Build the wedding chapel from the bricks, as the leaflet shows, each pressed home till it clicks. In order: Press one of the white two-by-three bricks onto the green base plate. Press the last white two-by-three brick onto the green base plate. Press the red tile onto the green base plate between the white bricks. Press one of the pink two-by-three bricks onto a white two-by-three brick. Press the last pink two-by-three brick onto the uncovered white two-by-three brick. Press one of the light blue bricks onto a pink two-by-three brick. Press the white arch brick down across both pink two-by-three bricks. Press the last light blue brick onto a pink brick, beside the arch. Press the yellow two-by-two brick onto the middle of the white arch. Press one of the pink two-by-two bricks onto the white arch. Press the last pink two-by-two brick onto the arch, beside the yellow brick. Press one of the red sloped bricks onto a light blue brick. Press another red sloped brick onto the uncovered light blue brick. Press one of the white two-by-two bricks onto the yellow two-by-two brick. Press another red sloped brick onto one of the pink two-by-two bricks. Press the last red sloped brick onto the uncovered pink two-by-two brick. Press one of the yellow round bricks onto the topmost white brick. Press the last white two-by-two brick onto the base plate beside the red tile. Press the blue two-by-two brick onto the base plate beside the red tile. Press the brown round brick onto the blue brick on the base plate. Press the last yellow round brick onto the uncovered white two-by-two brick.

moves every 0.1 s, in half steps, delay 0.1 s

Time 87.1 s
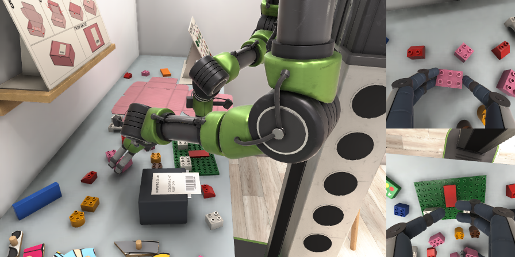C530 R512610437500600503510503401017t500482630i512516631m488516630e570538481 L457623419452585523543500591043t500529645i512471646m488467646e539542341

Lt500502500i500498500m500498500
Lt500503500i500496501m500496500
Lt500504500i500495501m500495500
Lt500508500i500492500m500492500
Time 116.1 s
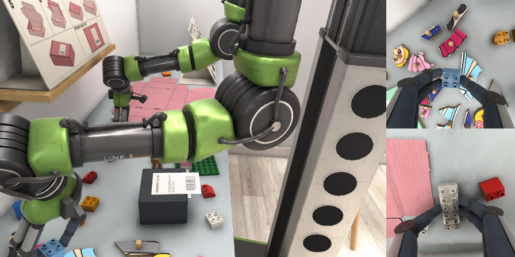C530 R446623475495600501496501400027t500477645i512521646m488521646e530541458 L444605336476597492566522572028t500523645i512478646m488478647e529543351

L494492568480590516500
L502492570481590514500
L508492571481590512500i500504499m500505499
L516492574481590508500
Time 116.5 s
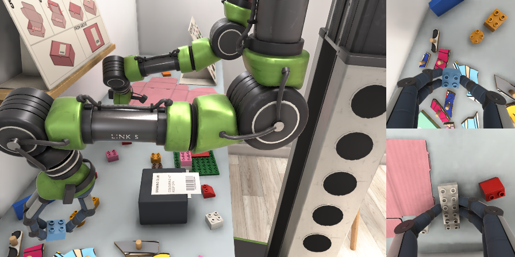C530 R446623475495600501496501400027t500477645i512521646m488521646e530541458 L443604347465594497589535529028t500523645i512478646m488478647e533543351

L521490576481590506500
L527490577482590504500
L531490577482590502500
L538490576480592500500
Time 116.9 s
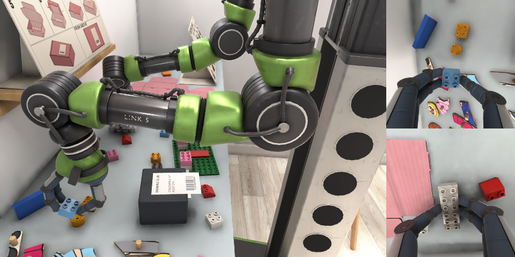C530 R446623475495600501496501400027t500477645i512521646m488521646e530541458 L446603360463593506590538479028t500523645i512478646m488479647e537543349

L542488576480592500500
L548488574480592498500
L554488575482590496500
L560488574480590496500
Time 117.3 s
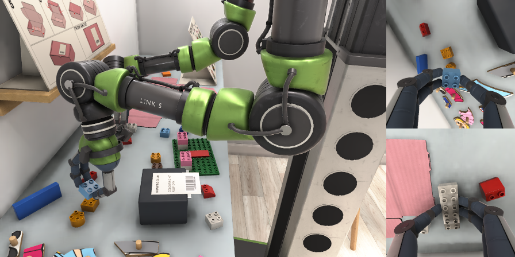C530 R446623475495600501496501400027t500477645i512521646m488521646e530541458 L453601372468594513567532434028t500523645i512478646m488479647e540542346

L564488572480590494500
L570488570480590494500
L574490569481590492500
L578492567481590492500t500497499i500503499m500503499
